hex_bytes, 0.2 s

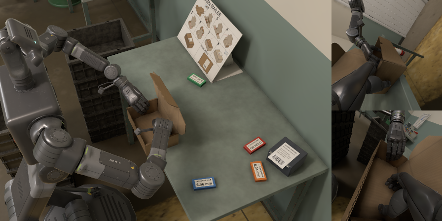R -75 1398 1051, 2 100 0, -16 0 99, 56, tips 15 14 124, 21 86 125, 4 83 125, -12 83 122, -27 86 109. L -160 1384 1211, 48 88 5, -40 16 90, 10, tips 16 -50 124, 21 -75 125, 4 -76 125, -12 -76 121, -27 -77 109. Base. Camera 1415, -2 76 65, 100 3 0

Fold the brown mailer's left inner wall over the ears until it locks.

8008008008008008006A18008008008008008008008008008008008008008008008217F982673C809863FF87FB83481F8017EA8087FF7F3806800800800800800800800800800
